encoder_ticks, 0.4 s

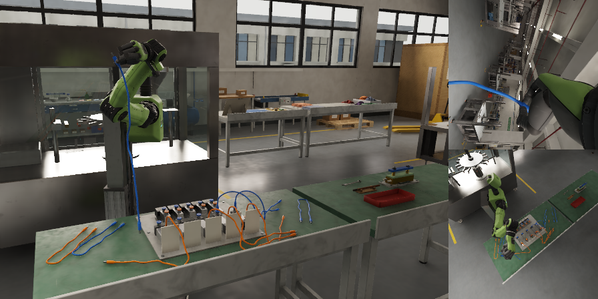R joints 50 104 88 -104 -26, 99 -732 1618, -79 -53 -30, 45 -84 30, 0, tips 18 36 106, 19 57 107, 7 45 63, -10 43 55. Torso joints 819. Base. Camera 444 -1934 1629, 1 97 -24, 100 -1 1
2613,3234,3046,866,1749,0,18,36,106,19,57,107,7,45,63,-10,43,55,819,0,0,2048

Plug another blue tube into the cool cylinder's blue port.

2618,3231,3051,865,1747,0,19,47,101,22,43,97,7,45,62,-10,43,55,819,0,0,2126
